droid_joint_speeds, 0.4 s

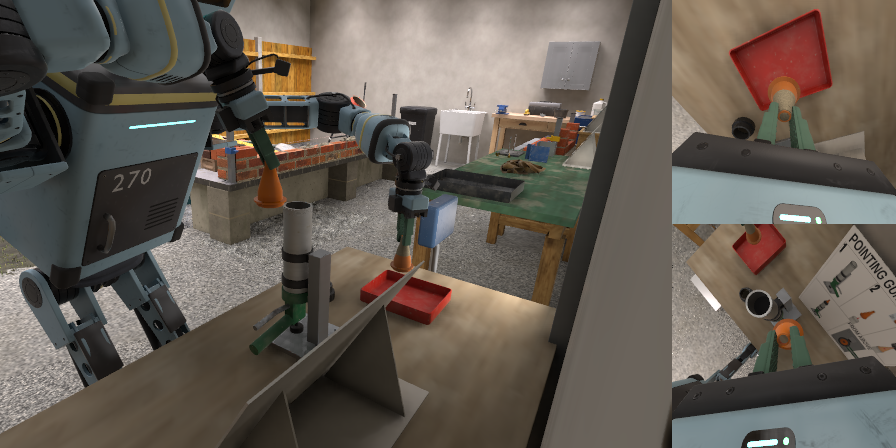R joints 138 30 -88 119 -81 72 -140, 416 -18 417, 26 34 -91, 79 -61 0, 18. L joints 119 42 -109 76 -83 75 78, 592 322 185, 0 -1 -100, 72 -70 1, 17. Torso joints 426. Base. Camera 815 -638 558, -37 87 -33, 91 41 4

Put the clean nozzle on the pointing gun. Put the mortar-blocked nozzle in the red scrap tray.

[0.01, -0.55, 0.02, -0.47, 0.01, -0.02, 0.03, 0.92, -0.25, -0.10, -0.02, -0.34, -0.01, -0.20, -0.22, 0.91, 0.002, 0.000, 0.000, 0.000]
